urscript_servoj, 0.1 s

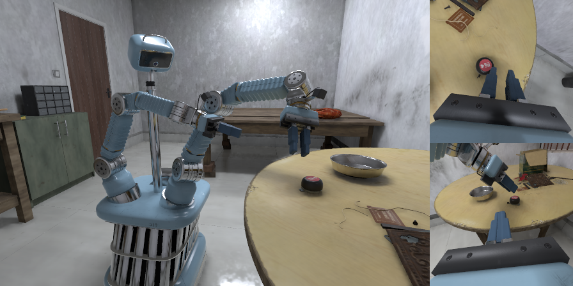R joints -81 42 -15 78 69 9 109, 284 459 126, 24 94 -25, 97 -23 5, 0. L joints 44 3 -16 64 28 78 132, 375 637 101, 65 -2 -76, 21 -95 21, 22. Torso joints 240. Camera 989 539 262, -95 -21 -23, -21 98 -1
servoj([-1.4126, 0.7310, -0.2562, 1.3699, 1.2011, 0.1551, 1.9024]) # right
rq_move(255) # right
servoj([0.7700, 0.0484, -0.2853, 1.1212, 0.4873, 1.3605, 2.3035]) # left
rq_move(196) # left
set_torso([0.240])

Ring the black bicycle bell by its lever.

rq_move(254) # right
servoj([0.7891, 0.0853, -0.2954, 1.0773, 0.4967, 1.3688, 2.1796]) # left
rq_move(107) # left
